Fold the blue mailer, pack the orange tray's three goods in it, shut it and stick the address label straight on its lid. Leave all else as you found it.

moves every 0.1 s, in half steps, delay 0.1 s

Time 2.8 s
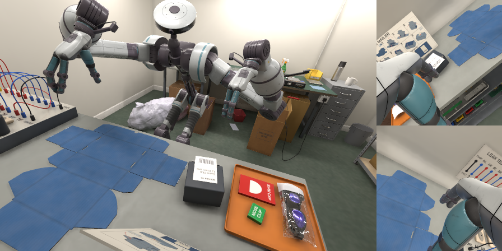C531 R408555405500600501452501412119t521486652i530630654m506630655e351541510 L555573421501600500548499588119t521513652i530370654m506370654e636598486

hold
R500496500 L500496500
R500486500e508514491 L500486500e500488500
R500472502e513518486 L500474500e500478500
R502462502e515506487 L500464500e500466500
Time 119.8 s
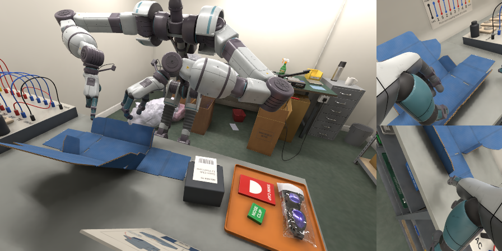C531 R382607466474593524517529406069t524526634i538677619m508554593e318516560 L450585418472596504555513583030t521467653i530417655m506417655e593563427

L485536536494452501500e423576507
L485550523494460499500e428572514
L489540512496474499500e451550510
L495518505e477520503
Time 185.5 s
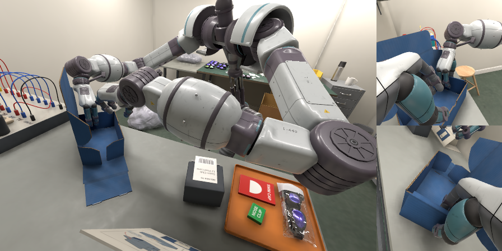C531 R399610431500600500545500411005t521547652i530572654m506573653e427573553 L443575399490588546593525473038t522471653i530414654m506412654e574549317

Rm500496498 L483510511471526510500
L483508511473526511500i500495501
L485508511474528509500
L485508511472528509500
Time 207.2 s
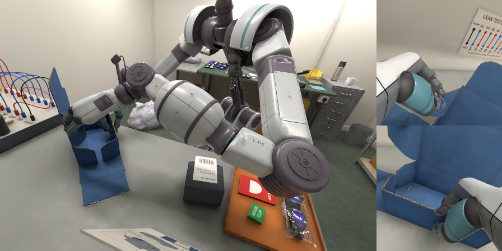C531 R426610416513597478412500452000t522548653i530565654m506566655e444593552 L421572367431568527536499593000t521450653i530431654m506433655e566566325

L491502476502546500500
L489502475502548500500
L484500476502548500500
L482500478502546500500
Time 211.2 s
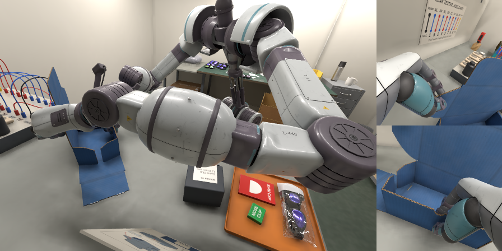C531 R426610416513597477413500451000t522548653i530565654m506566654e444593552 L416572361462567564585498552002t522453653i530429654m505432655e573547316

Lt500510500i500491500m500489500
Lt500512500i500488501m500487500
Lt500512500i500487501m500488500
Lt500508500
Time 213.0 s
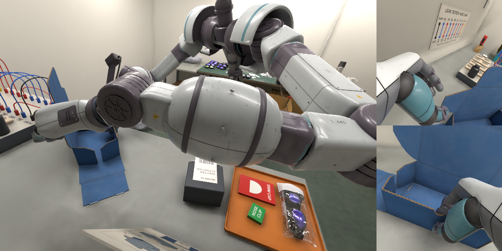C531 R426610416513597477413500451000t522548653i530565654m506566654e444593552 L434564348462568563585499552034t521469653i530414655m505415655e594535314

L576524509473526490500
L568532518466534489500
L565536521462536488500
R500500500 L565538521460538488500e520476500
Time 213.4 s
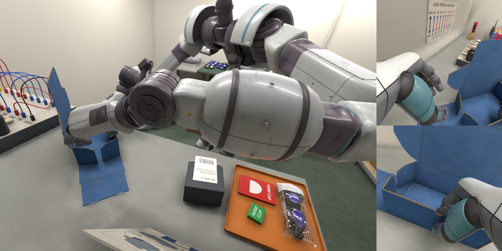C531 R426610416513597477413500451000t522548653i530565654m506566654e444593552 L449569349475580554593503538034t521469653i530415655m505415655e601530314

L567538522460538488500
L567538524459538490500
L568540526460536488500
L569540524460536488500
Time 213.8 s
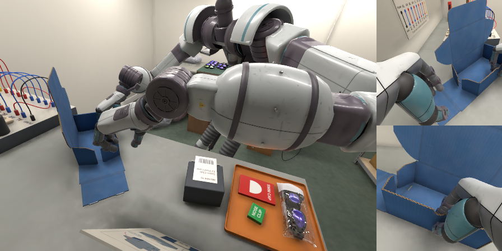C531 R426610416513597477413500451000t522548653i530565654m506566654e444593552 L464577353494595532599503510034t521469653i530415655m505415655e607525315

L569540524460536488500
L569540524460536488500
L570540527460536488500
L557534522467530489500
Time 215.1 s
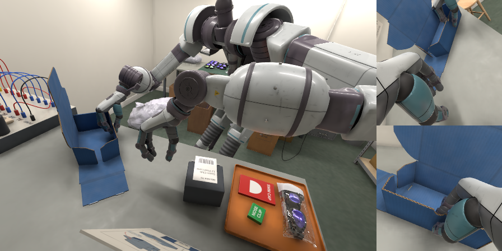C531 R426610416513597477413500451000t522548653i530565654m506566654e444593552 L487590359509599486595487473036t521471654i530412655m506417653e612523316

Lt501533499i493464497m502524454
Lt500529496i494474495m502511461
Lt500518496m501502475
hold
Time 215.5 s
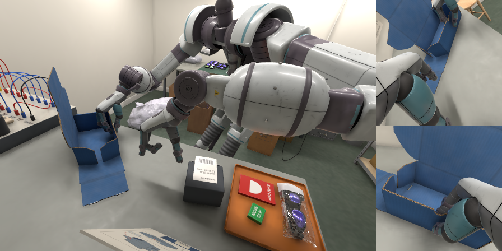C531 R426610416513597477413500451000t522548653i530565654m506566654e444593552 L487590359509599486595487473079t521508653i522373654m508445602e612523316

Lm500501494
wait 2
Lm500500499
Lt500494501i500501500
L504512501t500491501i500504501
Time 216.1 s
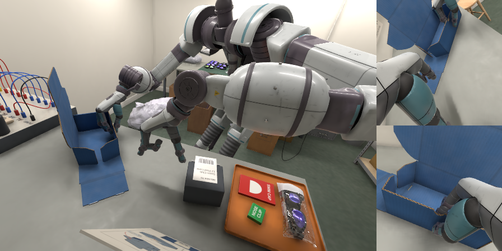C531 R426610416513597477413500451000t522548653i530565654m506566654e444593552 L487590359509599486595487473083t521513652i522372653m508446593e612523316

L506526499498500500500t500488501i500507501
L509534498t500489500i500507500
L507534497498498502500t500489500i499506499
L507534497496498501500t500489500i500506498
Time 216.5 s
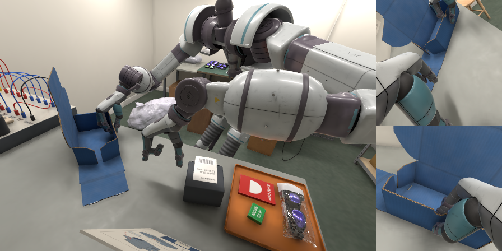C531 R426610416513597477413500451000t522548653i530565654m506566654e444593552 L488596358509598485595487473065t522500653i522383656m508446593e613523316

L508534500t500490500i500507499
L506524499t500490496i500509500
Lt502489488i500510496
Lt502489483i500511491
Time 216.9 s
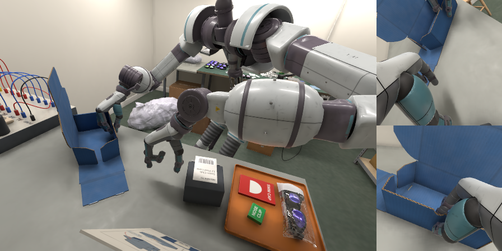C531 R426610416513597477413500451000t522548653i530565654m506566654e444593552 L490602358509598483596487474043t522484649i522395654m508446593e614525317

Lt502493485i502510485
Li503507489
Lt500499497i505503503
Li504500503
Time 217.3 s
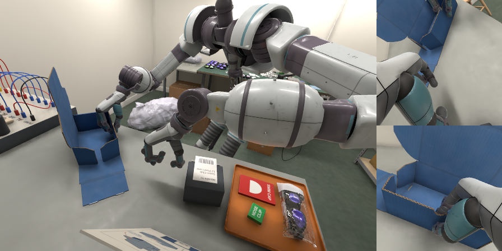C531 R426610416513597477413500451000t522548653i530565654m506566654e444593552 L490602358509598483596487474031t524477634i525406642m508446593e614524317

Li505486502
Li506486502
Li505486501
Li503486500
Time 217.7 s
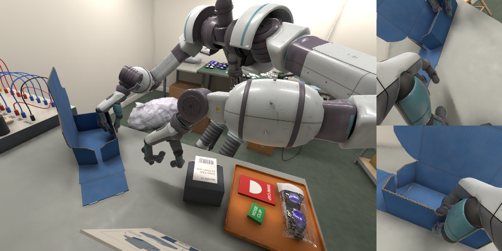C531 R426610416513597477413500451000t522548653i530565654m506566654e444593552 L490602358509598483596487474037t524476634i531393646m508446593e614524317

Li501485499
Li501485499
Li501485498
Li501485497
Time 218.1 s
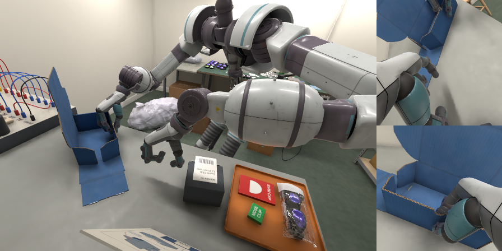C531 R426610416513597477413500451000t522548653i530565654m506566654e444593552 L490602358509598483596487474045t524476634i533375645m508446593e614525317

Li501485496
Li501486495
Li499494499
Li498505505
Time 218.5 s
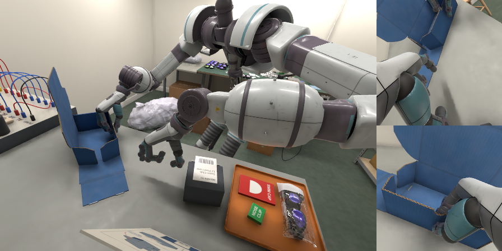C531 R426610416513597477413500451000t522548653i530565654m506566654e444593552 L490602358509598483596487474055t524477634i534357640m508446593e614525317

Li501488494
Li502486493
hold
Li502487491
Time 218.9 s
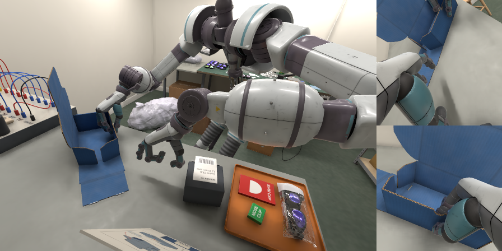C531 R426610416513597477413500451000t522548653i530565654m506566654e444593552 L490602358509598483596487474060t524477634i535346636m508446593e614525317

Li501488492
Li501490493
Li501494496
Li501495496
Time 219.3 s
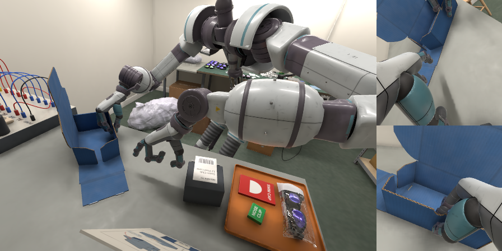C531 R426610416513597477413500451000t522548653i530565654m506566654e444593552 L490602358509598483596487474067t524477634i536332627m508446593e614525317

Li501495496
Li500495497
Li500496497
L500502500i500496496
L498524502
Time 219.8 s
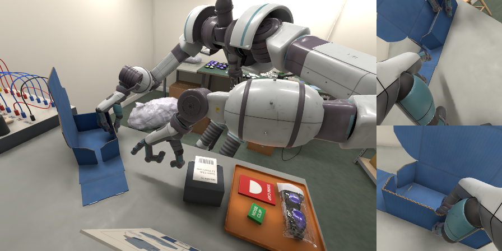C531 R426610416513597477413500451000t522548653i530565654m506566654e444593552 L490602358509598483596487474070t524476634i537325622m508446593e614525317

L495556503498498500500
L498572502e484524499
L498564500
R498492500500500498500 L498546500
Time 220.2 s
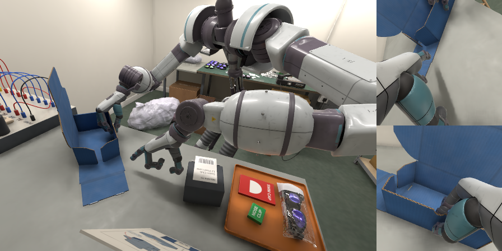C531 R426610416513597477413500451000t522548653i530565654m506566654e444593552 L489611358510598483596486475072t524477634i537323619m508446593e611529317

R495484497503500496500 L500536500
R491474494504500493500 L498520500
R487470491506500491500 L498510500
R484468491506500491500 L496504499
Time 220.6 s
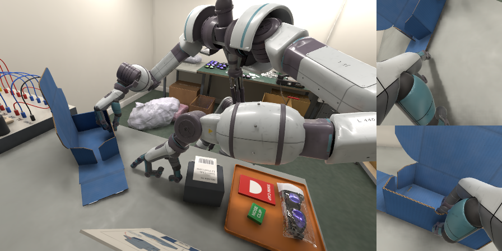C531 R425607416515596479413503452000t522548653i530565654m506566654e442592550 L488619358510598483596486475072t524476634i537323619m508446593e610532317

R484468491506500491500 L495502497
R483472492506500491500 L487502495
R485476493504498493500 L478500498
R491486494503498495500 L467500499
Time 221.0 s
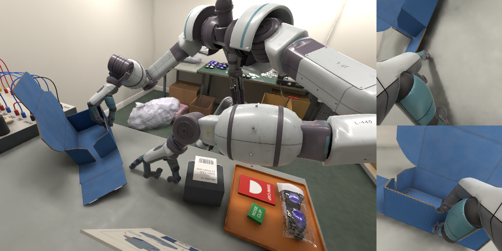C531 R422601414522596483413511452000t522549653i530566654m506566654e438589543 L487620357509598482596486475072t524476634i537323619m508446593e609533317

R496494497t502527488i498480491 L461500500
L459500500
L461498502
Ri504482492 L467498499
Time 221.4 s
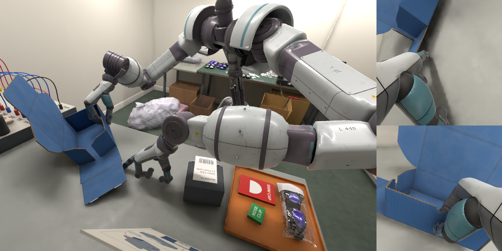C531 R421599413525596484414514451000t519549652i525566654m506566654e436588541 L478620357510598483596486475072t524477634i537323619m508446593e600539316

L476498497
R504506503497500504500 L484496491501504504500
R511514506497500505500t503527489i500480491 L487496483502506509500
R516522509496500507500 L493494486501506506500i501500500
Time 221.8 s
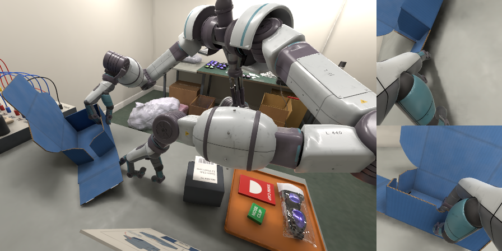C531 R421600414523596483414513451000t521549652i529566654m506566654e437589543 L473619356508598483596488473072t524477634i537323619m508446593e599540316

R518528510496500509500 L496488497
R516532509494500509500e520512533 L496484501502504502500
R516534509494500509500e520510533 L492482500504506503500
R513530507496500509500 L490482500505506503500i498499499
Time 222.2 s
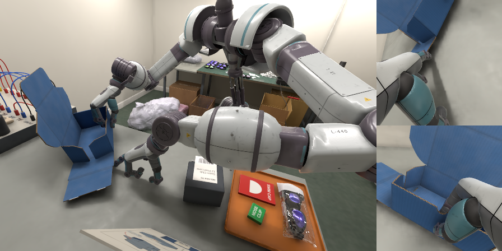C531 R424605416517596480413505451000t520548653i525566654m506564654e442592549 L472617355505599484595490469071t524476634i538324621m508446593e599539316

R511528504496500507500 L489482502507508504500
R507520504t504529488i504481492m501492496 L494488501i498497497
Li498495494
Li499492491
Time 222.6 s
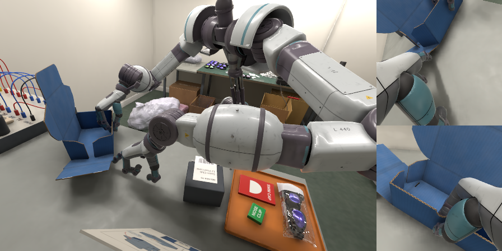C531 R426609416512596477412500452000t521548653i529566654m506564654e444593552 L471614355504599486593492465070t524477634i537326624m508446593e598538315

Li500490487
Rt499529487m500493496 Li502490488
Li503496494
L491490504505504503500i505496495
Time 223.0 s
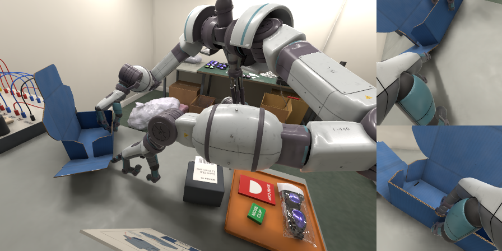C531 R425608417512596477412500452000t524548653i532566654m506564653e444593552 L471615355504599486593491465072t524477634i536323620m508446593e598538315

L486482507507510504500i505496494
L479478512509514506500i506496494
Rt502529487 L476478516511514506500i506496494
L474480519511516506500i507492491
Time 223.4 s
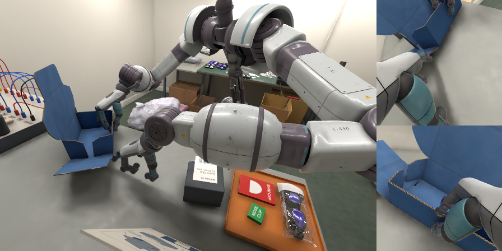C531 R425608417512596477412500452000t523548653i532566654m506564653e444593552 L469612356504599489592492461068t524476634i537329626m508446593e597538315

L472484519511518506500i504490488
L474492517511516504500i497497498
L474496517510514502500i495501502e472508498
L478498520506510501500e474506499
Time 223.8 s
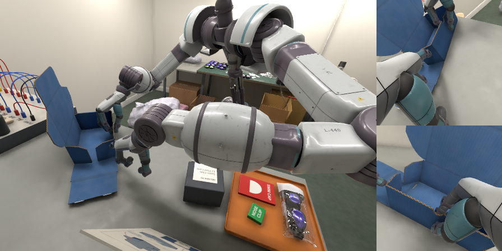C531 R426610416513597478412500452000t524548653i533566654m506564653e444593552 L462609361500600497586499449074t524477634i541319615m508446593e591540315

L484500517i497499499
L493502515502502500500i498495494
Li499495494
L510500492498496500500i501496494
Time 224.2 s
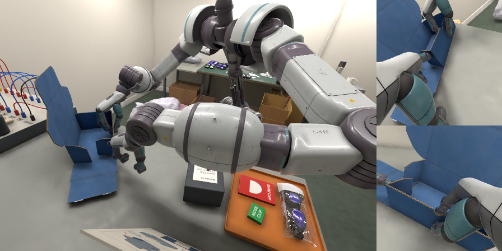C531 R426610417513597478413501452000t524548653i533566654m506564653e444593552 L460609364499600499584500446073t524477634i536321618m508446593e588541315

L523502478494492499500i504496494
L533508470490486498500i505496494
L539514469488480498500i502498497
L541520478486478497500i500501501
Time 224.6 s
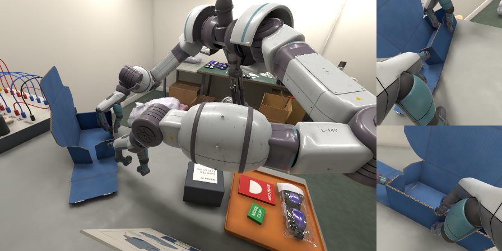C531 R426610416513597478413501452000t524548653i533566654m506564653e444593552 L463610360500600496587498451074t524477634i539318614m508446593e593539315

L539522488486478497500i498503505
L550508506489480496500i499505506
L569490524491484494500i499504505
L571470531491488492500
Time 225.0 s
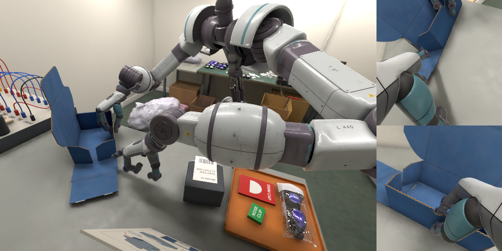C531 R426610416513597478413501451000t524548653i533566654m506564653e444593552 L475613358505599486594491468073t524477634i538321618m508446593e603534316

L562458527494492491500
L538438516500496492500
L516420503504502491500
Rt500529488 L505436497
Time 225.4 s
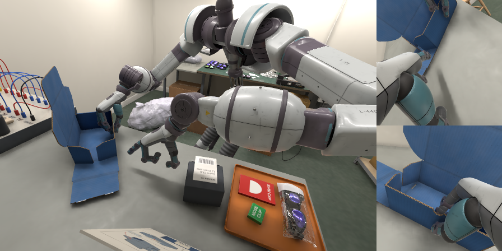C531 R426610417513597478413500451000t524548653i533566654m506564653e444593552 L487602362510598484595486473072t524477634i538323619m508446593e609527316

L500470498
hold
hold
hold
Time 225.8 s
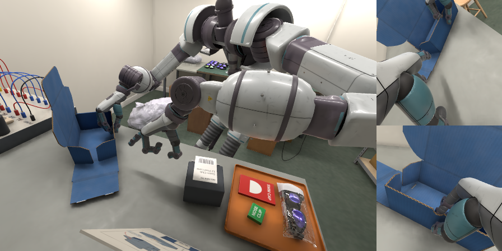C531 R426610417513597478413500452000t524548653i533566654m506564653e444593552 L487596362512598485595484472072t524477634i538323619m508446593e609526316

hold
hold
L498500502
hold
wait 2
